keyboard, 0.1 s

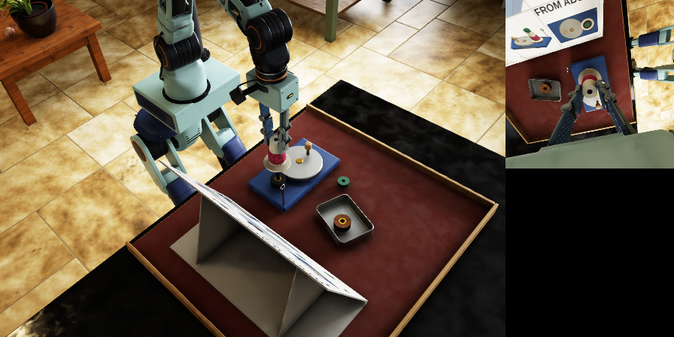R -4 746 774, 1 100 0, -71 0 70, 31. Base. Camera 1853, -6 73 68, 100 8 0

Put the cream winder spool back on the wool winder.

> f12 x31
